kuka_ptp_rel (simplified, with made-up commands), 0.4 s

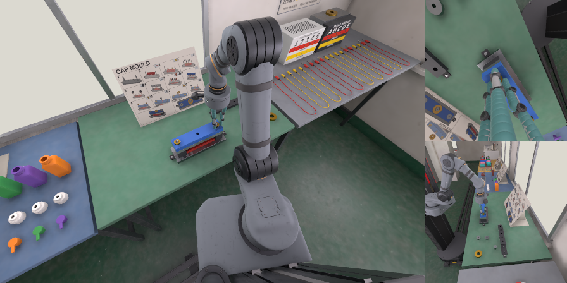R joints -3 -9 18 119 -13 50 58, 515 74 117, -1 0 -100, -86 -51 1, 26. Torso joints 722. Base. Head -8 57. Camera 9 159 743, 54 -7 -84, -13 -99 0

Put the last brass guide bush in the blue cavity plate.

PTP_REL {A1 -0.08, A2 0.02, A3 0.31, A4 -0.22, A5 -0.02, A6 -0.07, A7 0.11}
GRIP(35.8)
